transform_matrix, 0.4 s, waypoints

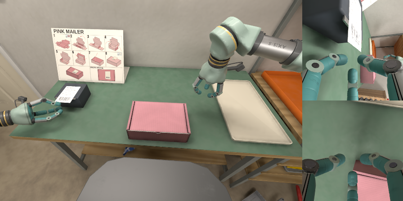R 536 -190 159, 18 -7 -98, -91 36 -19, 30, tips 0 -23 146, 20 12 147, -20 12 146. L 471 454 70, 60 -75 -28, 41 -1 91, 20, tips 0 18 146, 16 -9 147, -16 -9 146. Base. Head 4 46. Camera 105 7 534, 69 5 -72, 7 -100 0
right matrix: -0.366 -0.914 0.178 0.536 -0.931 0.359 -0.071 -0.190 0.001 -0.191 -0.981 0.159; gripper: 0.030; thumb: 0.000 -0.023 0.146; index: 0.020 0.012 0.147; middle: -0.020 0.012 0.146
left matrix: 0.686 0.412 0.599 0.471 0.660 -0.006 -0.751 0.454 -0.306 0.911 -0.277 0.070; gripper: 0.020; thumb: 0.000 0.018 0.146; index: 0.016 -0.009 0.147; middle: -0.016 -0.009 0.146
base: 0.000 0.000 0.000
head: 0.069 0.802

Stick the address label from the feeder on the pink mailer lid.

right index: 0.020 0.012 0.146; middle: -0.020 0.011 0.147
left matrix: 0.686 0.412 0.599 0.495 0.660 -0.006 -0.751 0.454 -0.306 0.911 -0.276 0.070; gripper: 0.021; index: 0.016 -0.010 0.147; middle: -0.016 -0.009 0.147
head: 0.068 0.802
